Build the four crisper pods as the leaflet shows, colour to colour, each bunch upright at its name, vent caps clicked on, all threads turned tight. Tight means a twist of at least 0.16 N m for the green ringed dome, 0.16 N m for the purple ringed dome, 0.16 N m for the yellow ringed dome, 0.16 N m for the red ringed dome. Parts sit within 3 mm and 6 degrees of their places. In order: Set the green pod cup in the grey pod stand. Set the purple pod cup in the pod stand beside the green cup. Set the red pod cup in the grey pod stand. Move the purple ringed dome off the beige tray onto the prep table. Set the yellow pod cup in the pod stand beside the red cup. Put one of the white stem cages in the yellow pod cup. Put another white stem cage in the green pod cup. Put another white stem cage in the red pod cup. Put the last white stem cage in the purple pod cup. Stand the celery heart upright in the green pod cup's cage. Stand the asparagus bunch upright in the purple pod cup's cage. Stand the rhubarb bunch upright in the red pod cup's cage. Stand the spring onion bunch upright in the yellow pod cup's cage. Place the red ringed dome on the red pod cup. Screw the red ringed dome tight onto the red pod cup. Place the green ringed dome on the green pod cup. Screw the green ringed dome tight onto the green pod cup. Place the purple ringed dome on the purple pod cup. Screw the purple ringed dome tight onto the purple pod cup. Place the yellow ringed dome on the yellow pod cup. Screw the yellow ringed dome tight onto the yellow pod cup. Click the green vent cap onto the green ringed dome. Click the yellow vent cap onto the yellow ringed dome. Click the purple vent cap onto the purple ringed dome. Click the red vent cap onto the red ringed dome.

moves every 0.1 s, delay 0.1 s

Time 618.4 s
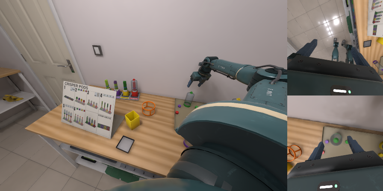C535 R596593412502594534600500495076e600537318 L382550273500600499575501566110e385506199 E459536

R501509500501538500500
R502520500501531500500
R501531499500523500500
R501546499500513500500
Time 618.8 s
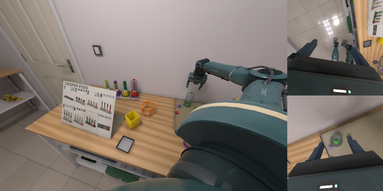C535 R597601412517594530587500451076e598540321 L382550273500600499575501566110e385506199 E459536

R500553500
R500545500
R500530499500500500487
R500513500
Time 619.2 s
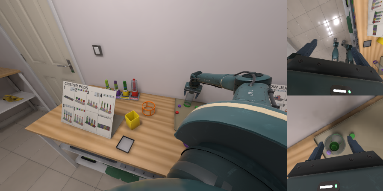C535 R597621411518594529585500447066e595544324 L382550273500600499575501566110e385506199 E459536

R500504500
hold
R500500500500500500491
hold
